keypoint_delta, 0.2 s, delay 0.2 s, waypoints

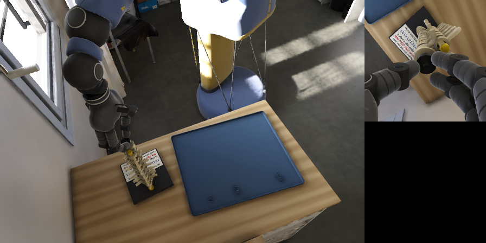R -243 593 381, 0 100 0, -29 0 -96, 13, tips 0 -19 177, 15 17 178, -15 17 178. Base. Camera 935, -9 81 58, 99 11 0

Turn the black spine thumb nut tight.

R500502499496501487503501512t500505500i500495500m500496500 B500500500
